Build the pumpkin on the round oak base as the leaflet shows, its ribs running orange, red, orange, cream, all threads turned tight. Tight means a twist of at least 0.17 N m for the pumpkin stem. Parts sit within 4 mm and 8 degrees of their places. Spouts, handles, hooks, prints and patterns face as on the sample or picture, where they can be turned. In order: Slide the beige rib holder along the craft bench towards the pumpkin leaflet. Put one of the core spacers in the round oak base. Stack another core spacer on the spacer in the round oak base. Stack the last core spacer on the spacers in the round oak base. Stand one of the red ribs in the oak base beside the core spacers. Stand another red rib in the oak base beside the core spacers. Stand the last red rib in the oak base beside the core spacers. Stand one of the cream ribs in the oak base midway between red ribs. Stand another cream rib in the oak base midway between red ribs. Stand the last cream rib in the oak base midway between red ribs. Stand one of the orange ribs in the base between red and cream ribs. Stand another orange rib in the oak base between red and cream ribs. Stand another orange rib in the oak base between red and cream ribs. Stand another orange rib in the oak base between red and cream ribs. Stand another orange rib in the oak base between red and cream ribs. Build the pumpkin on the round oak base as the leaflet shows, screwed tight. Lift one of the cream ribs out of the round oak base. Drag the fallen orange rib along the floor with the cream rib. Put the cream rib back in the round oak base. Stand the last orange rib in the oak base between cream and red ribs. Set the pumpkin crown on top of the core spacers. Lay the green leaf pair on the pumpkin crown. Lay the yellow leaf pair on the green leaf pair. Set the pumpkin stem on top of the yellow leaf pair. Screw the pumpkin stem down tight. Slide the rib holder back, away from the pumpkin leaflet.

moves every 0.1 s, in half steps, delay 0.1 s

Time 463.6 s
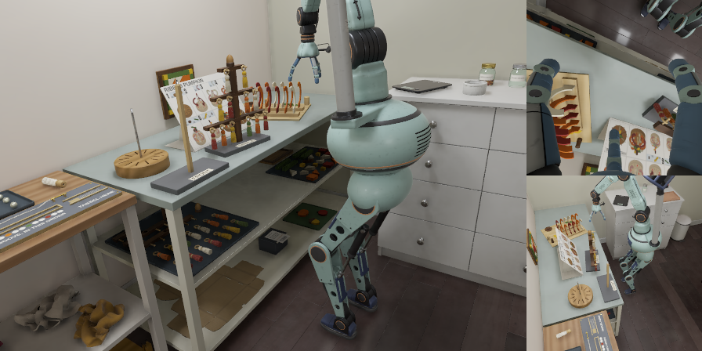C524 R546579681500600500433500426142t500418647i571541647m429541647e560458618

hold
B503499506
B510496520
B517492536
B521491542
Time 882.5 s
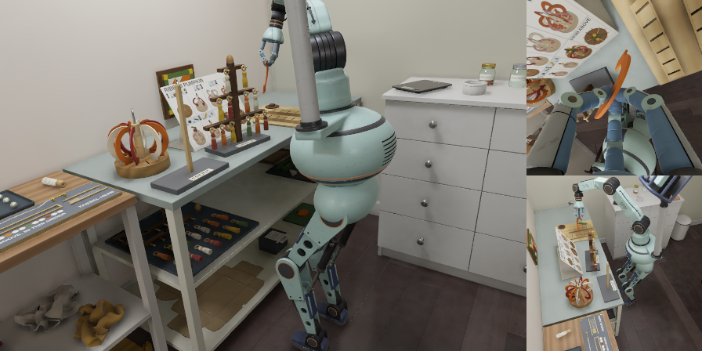C524 R500557693472595484596526486001t500489647i505505646m494504646e528472621

R454436454511464504500
R454440454511464504500
R454442452513464504500
R454446452513464504500
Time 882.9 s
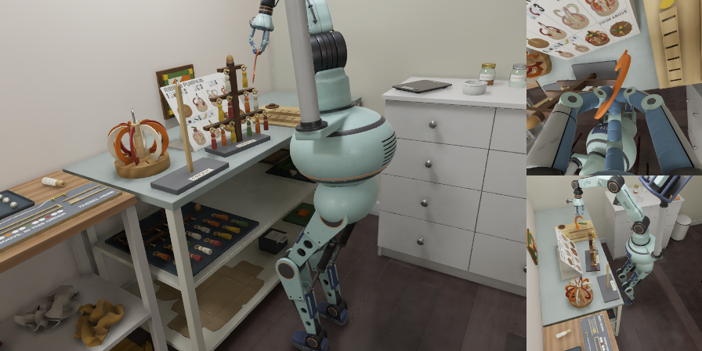C524 R490544683474595486595528515001t500489647i505505646m494504646e525464609

R454452452513466504500
R454456454511466504500t501519489i483486486
R454460452511464504500
R452466452513464504500
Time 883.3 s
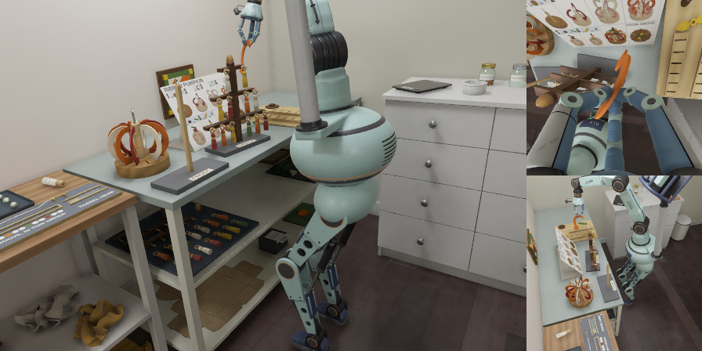C524 R480534672475596488587528542001t500489647i505505646m494504646e523458599

R452470450513464504500
R454476450513464504500
R452480450513464504500
R453484448513464502500
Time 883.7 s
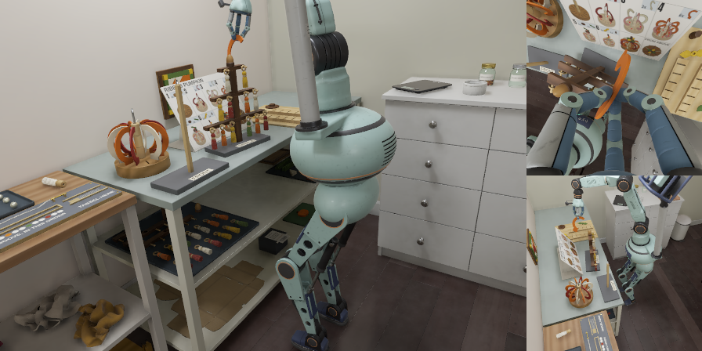C524 R471529663475597491573524563001t500489647i505505646m494504646e523456592

R453488448513464502500
R455492446513464502500
R457494443513464502500
R456496439513464502500
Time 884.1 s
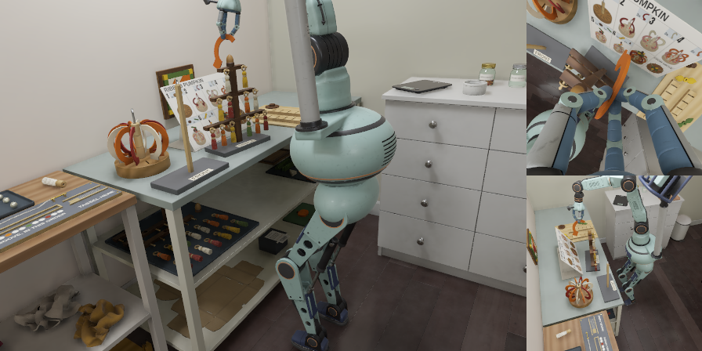C524 R461527651477597494553517583001t500489647i505505646m494504646e523453584

R457498437513464502500
R457498435513464502500
R459498433510464500500t501519489i484486487m518486486
R462500430510464500500
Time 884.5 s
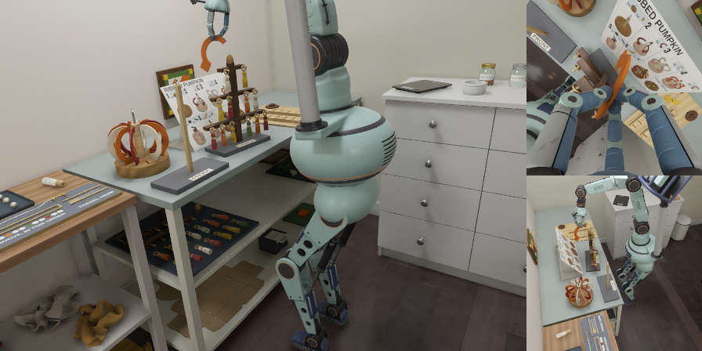C524 R452527637477597498529509595001t500489647i505504646m494504646e524451577

R464500428510464500500
R465498423510464500500
R466496419510462498500
R470494416508462498500
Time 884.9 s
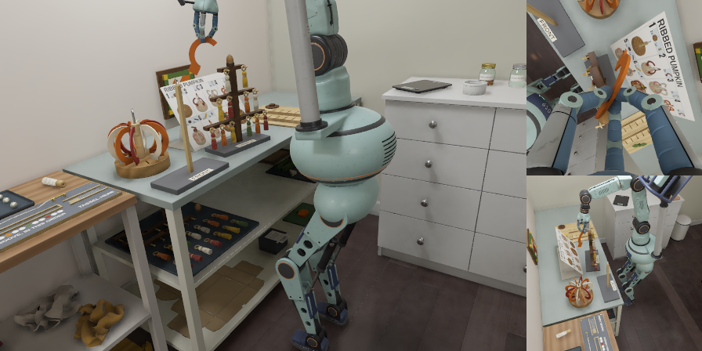C524 R444526621478598500502500600001t500489647i505504646m494504646e526450572

R471494414508462498500
R473494413508464498500t500518490i481488485m519488485
R473494412508464498500
R473494413508462498500
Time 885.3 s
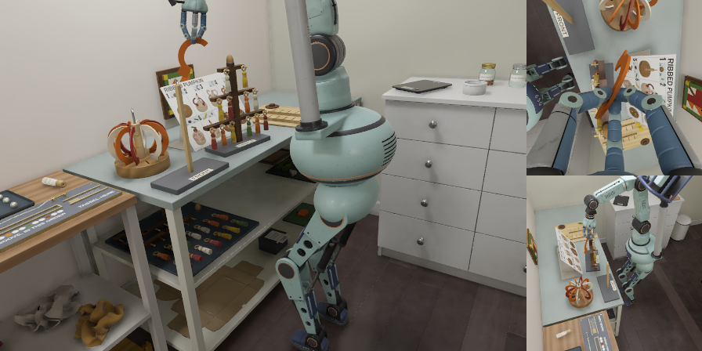C524 R438525603480598501474494596001t500489647i505505646m494505646e528449568

R476494417508462498500
R476496415506462499500
R474498419506464499500
R475502423507464497500
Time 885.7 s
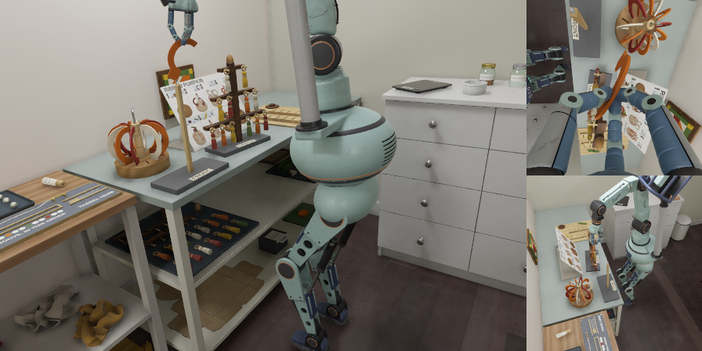C524 R432524582481598502445488583001t500489647i505505646m494505646e527449566

R474506428507462497500
R473508432508462498500
R474510438508464498500
R475514444509464496500
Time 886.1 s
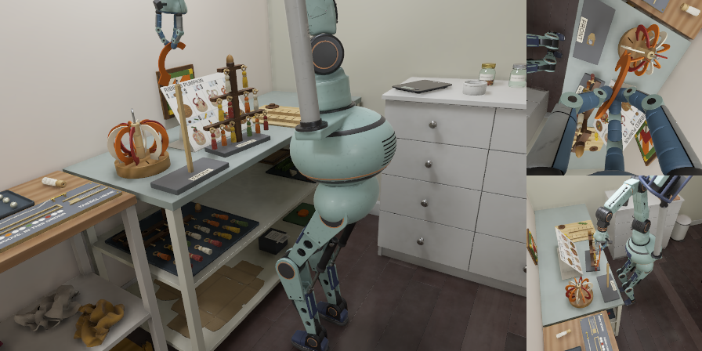C524 R427525569482598504426484566001t500489647i505505646m494505646e524449565

R472518450509464496500
R471524455509462496500
R470530463510464498500
R468532472512464498500
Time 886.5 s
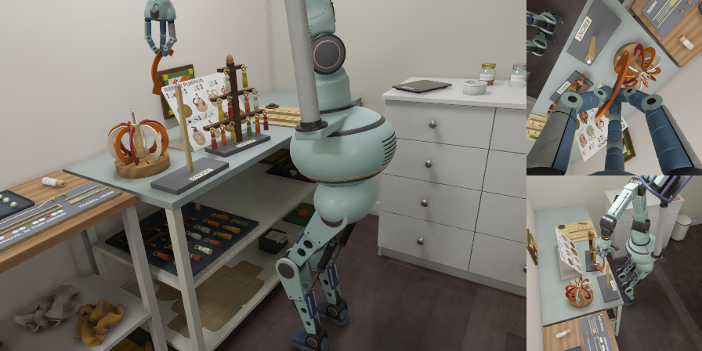C524 R421530559484599507411483542001t500489647i505505646m494505646e516451563

R468538480511464496500
R467542486511464496500
R464548493513464495500
R463550499513466495500
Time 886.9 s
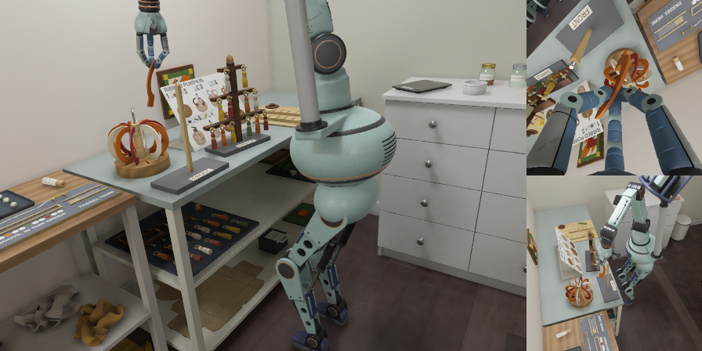C524 R412540555485598513402484511001t500489647i505505646m494505646e504456560

R464554503513466495500
R463558509515466495500
R462562513515466493500
R461566518515466493500
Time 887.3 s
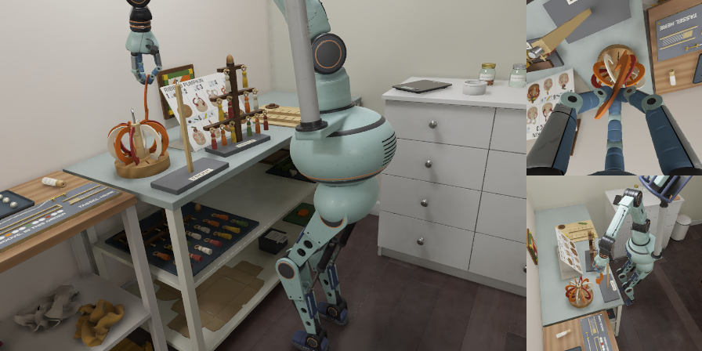C524 R404552557486597519402489484001t500489647i505505646m494505646e493462558

R459572522515466493500
R460572526517466493500
R461576528517468493500
R465576529515472493500
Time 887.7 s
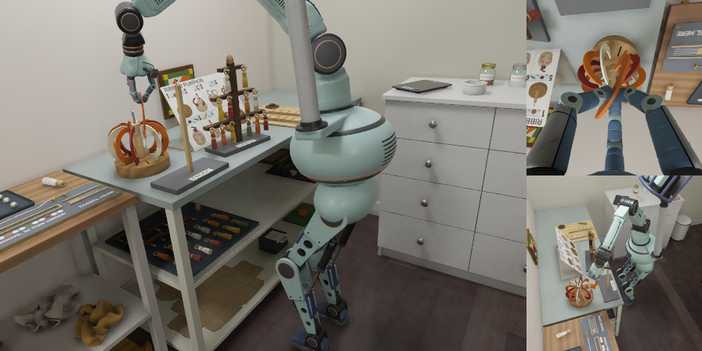C524 R395568562486595527409498459001t500489647i505505646m494505646e481471557

R470576526511476494500
R477568521509482494500
R490554510
R496538503
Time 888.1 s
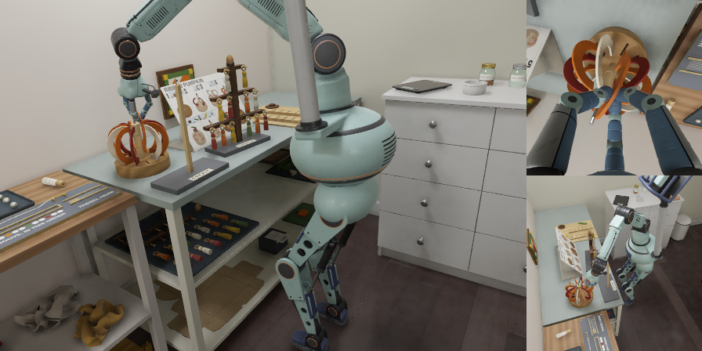C524 R391582567487594532415506448001t500489647i505505646m494505646e474478557

R500518500500500502500
hold
hold
R500500500
R500504500
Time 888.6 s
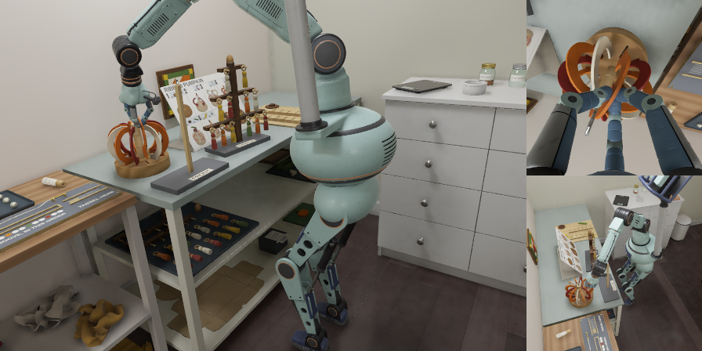C524 R390585567486594532415505448001t500489647i505505646m494505646e472481556

R502510500
R502510500i481486485m519487486
R500510500
R500510502
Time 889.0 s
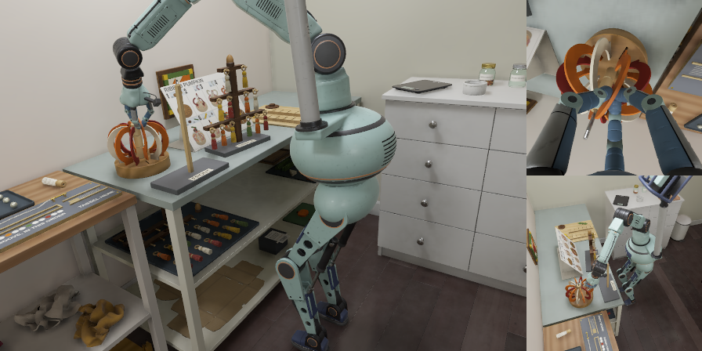C524 R391587567486594532415505448001t500489647i505505646m494504646e471482556

R502510502500498500500
R502510500
R500510500
R500510500
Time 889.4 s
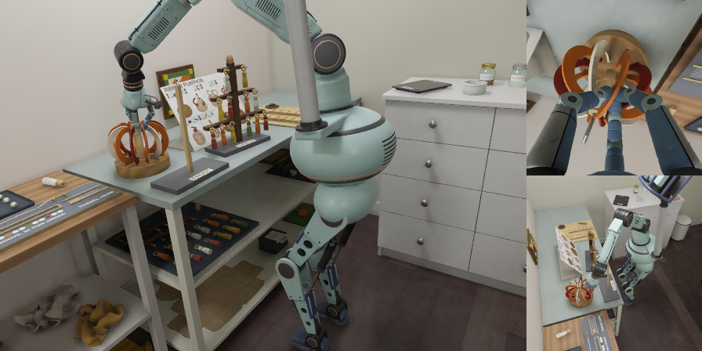C524 R391589567486594532415505447001t500489647i505505646m494504646e471482556

R500512500
R500512500
R500510500
R500510500
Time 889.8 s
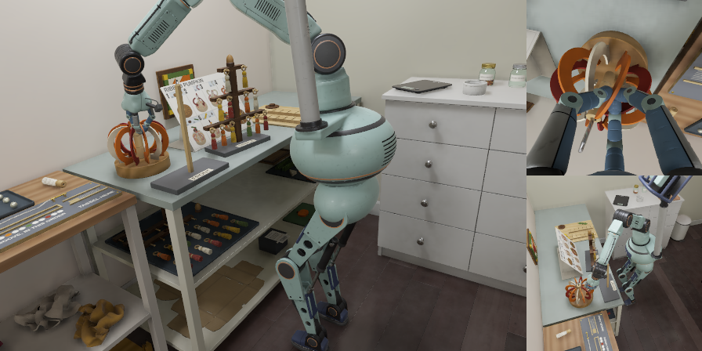C524 R391591567486594532415505447001t500489647i505505646m494504646e470483556

R500510500
R500510500
R500510500
R500512500
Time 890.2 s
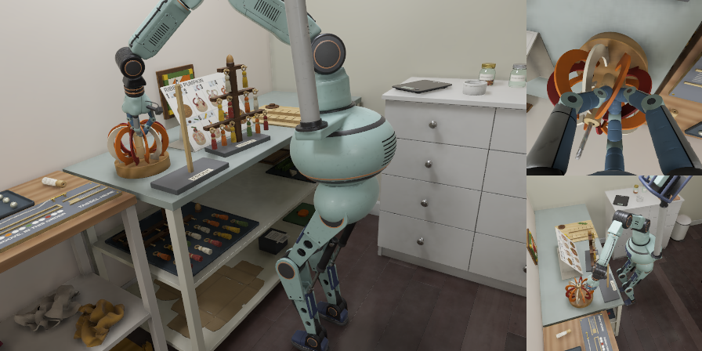C524 R391593567486594532415505447001t500489647i505505646m494504646e469484556

R500510500
R500500500
hold
hold
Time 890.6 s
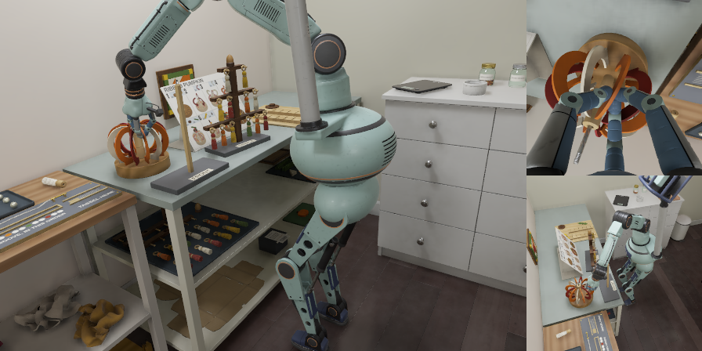C524 R391595567486594532415505447001t500489647i505505646m494504646e469485556

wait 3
Rt500517490i482487486m518488486
Rt500508496i491493494m509494494
Rt500499500i501500500m500500501
Rt500498500i502501500m498501500
Rt500496500i503502500m496502500
Ri503502499
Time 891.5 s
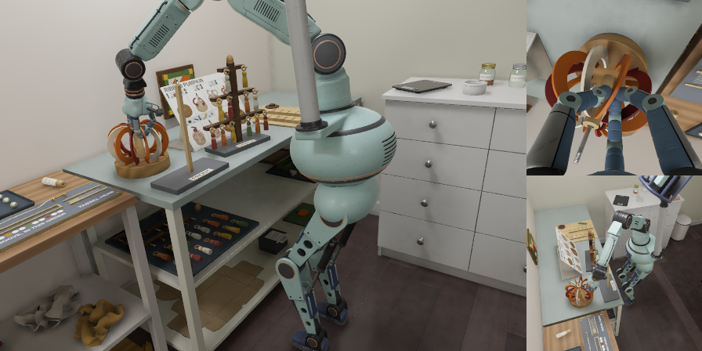C524 R391594567486594532415505447005t500487647i507506646m493505647e469485556

Rt500497500
Rt500500499i504502500m497501500
Rt500501500i504501501m497501500
Rt500501500
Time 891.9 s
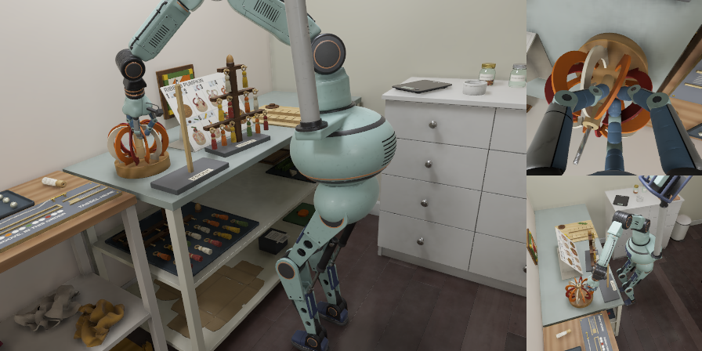C524 R391595567486594532415505447012t500484647i511508646m489507646e469485556

hold
R502490498
R501474496t500499500i502500501m498501501
R504458497t500487500i512506500m488507500
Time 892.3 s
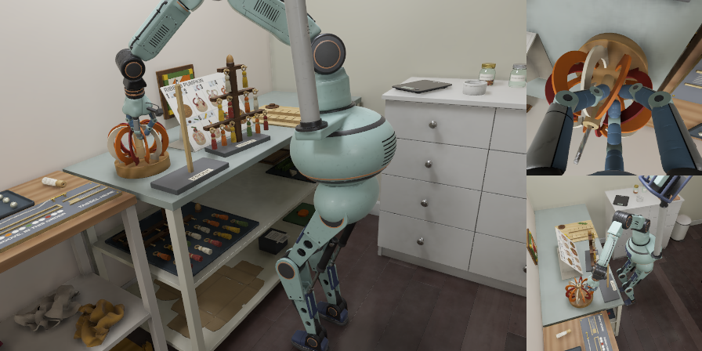C524 R391594567486594532415505447014t500485647i513508646m487508646e469484556

R504446501500502498500t500484500i514508500m486508500
R508440521
R511436549498504500500
R518442572496506501500
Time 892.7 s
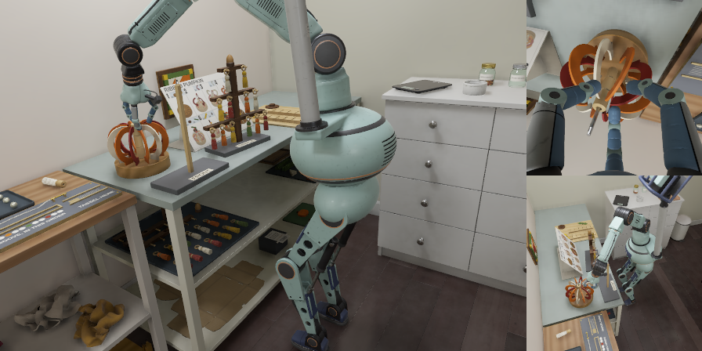C524 R392581569486594532415505448044t500470647i526515647m475515646e475477559

R524448585496508499500
R530458592496510499500
R533466596494512499500
R536470601494514501500
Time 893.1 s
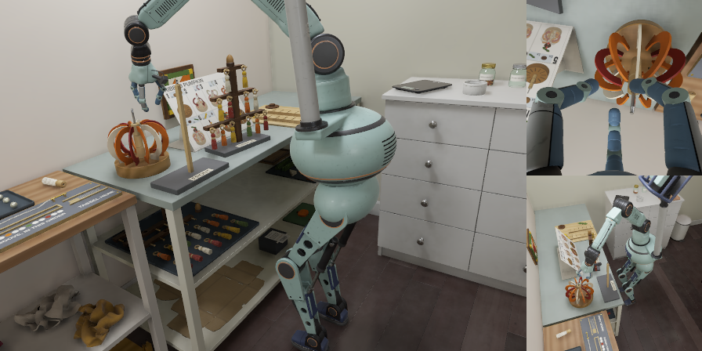C524 R398571588488595529412503453046t500469647i527516647m473516646e482470568

R540472602494514501500
R542476602494512501500
R544480600494512499500
R544482600496514499500
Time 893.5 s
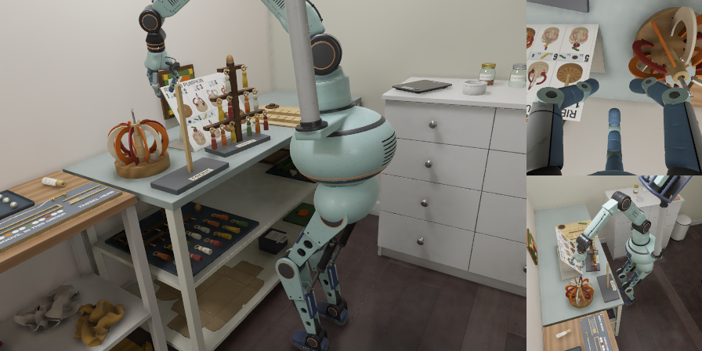C524 R407565610490596525407500462046t500469647i527516647m473516646e489467577

R545486599496516501500
R548488601494516501500
R550490600494516499500
R551494598494516499500
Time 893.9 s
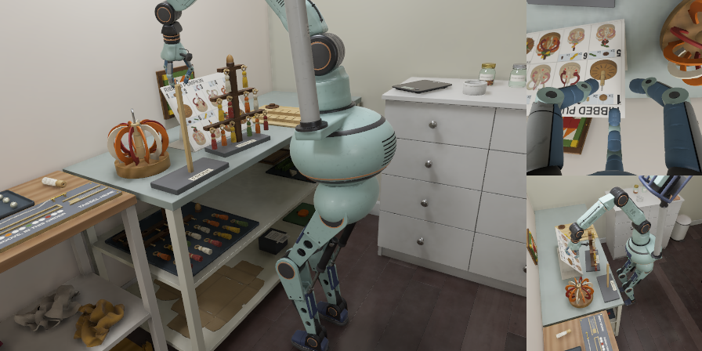C524 R416562629492597522404498471046t500469647i527516647m473516646e493466583

R553498598494516501500
R557502597496516501500
R557504595496516501500
R558506593496516501500
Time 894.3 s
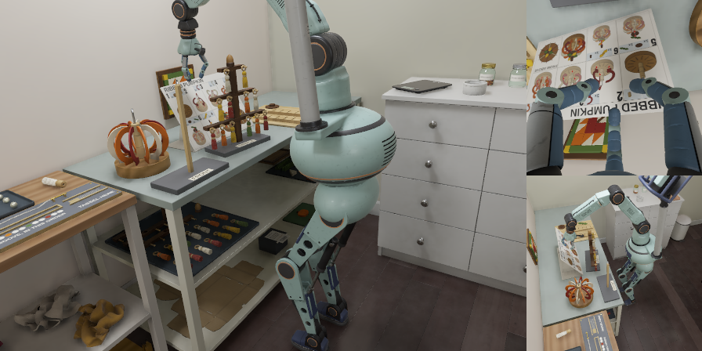C524 R428562650494598518401497483046t500469647i527516647m473516646e496467592

R560510590496516503500
R559512582498516502500
R552512571498514500500
R541510553498510500500
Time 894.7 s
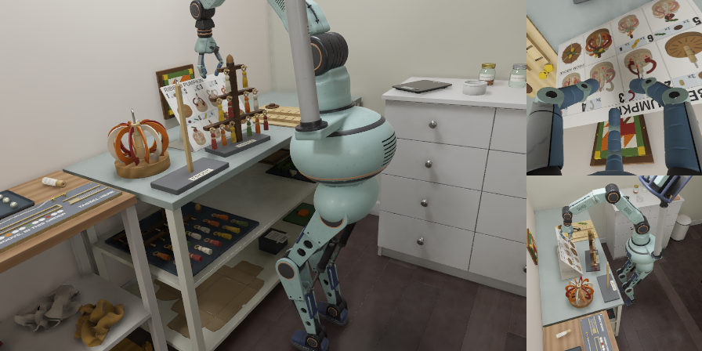C524 R441564669494599516400495495046t500469647i527516647m473516646e500470601

R528508537500508502500
R516506521
hold
R502500502
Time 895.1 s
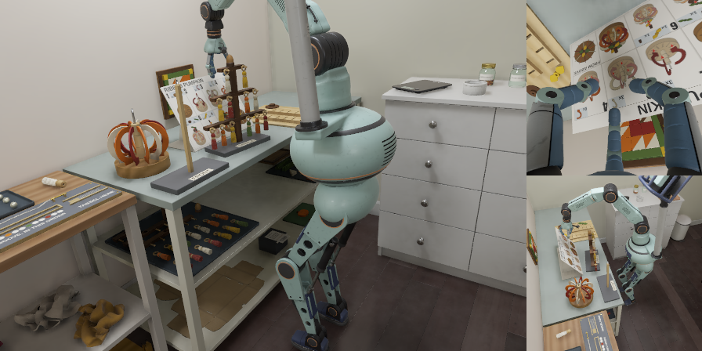C524 R448566678494599515400494501046t500469647i527516647m473516646e501472606

hold
hold
B500499500
B500495500
B500491500
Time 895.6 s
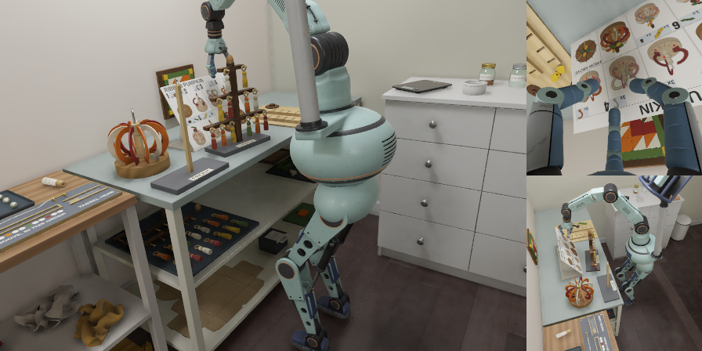C524 R448566678494599515400494501046t500469647i527516647m473516646e502472606

R500500502 B500486500
R500500502 B500482500
B500478500
B499474500
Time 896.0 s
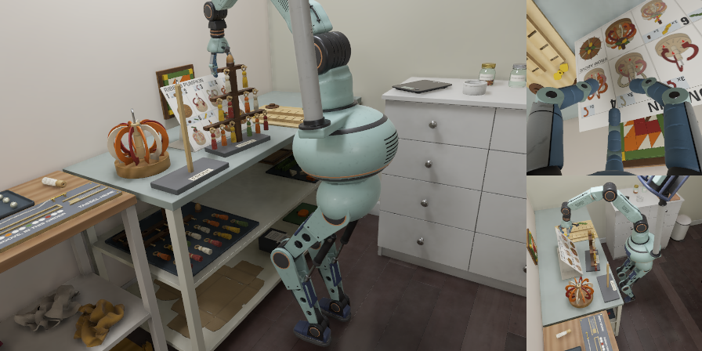C524 R451565684494599516400494501046t500469647i527516647m473516646e506472613

B499471500
B500468500
B500466500
B499464500
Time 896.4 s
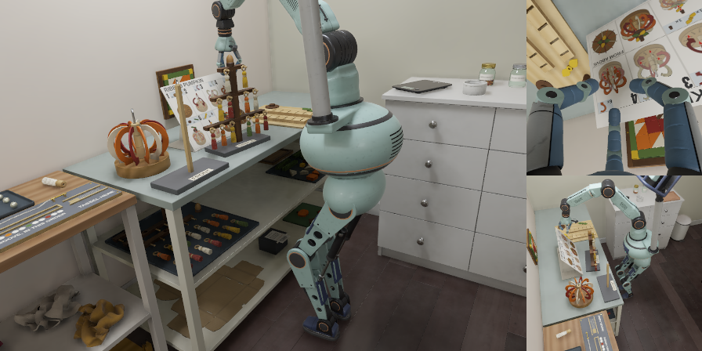C524 R459565694494599516400494501046t500469647i527516647m473516646e514472624

B499463500
B500463500
B500463500
B500463500
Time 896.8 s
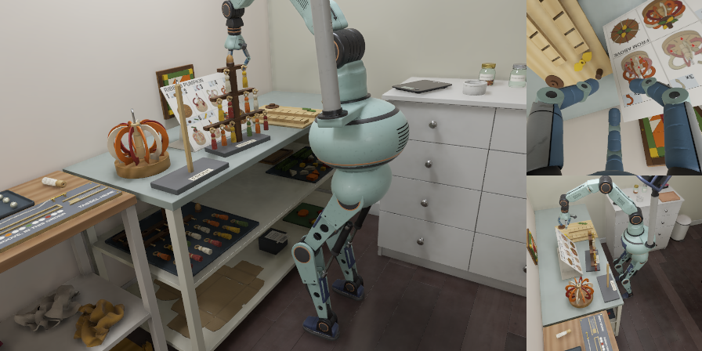C524 R467565706494599515400494501046t500469647i527516647m473516646e521472634

B499464500
B499466500
B499468500
B500471500
